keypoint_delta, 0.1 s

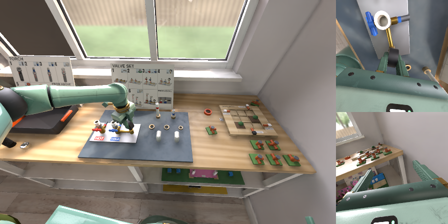R 553 564 -7, 37 7 93, 93 3 -37, 110. L -208 499 393, 0 100 0, 45 0 89, 21. Camera 595, 0 71 70, 100 0 0

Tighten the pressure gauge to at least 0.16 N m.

R500500500 L501500500505501483492500518
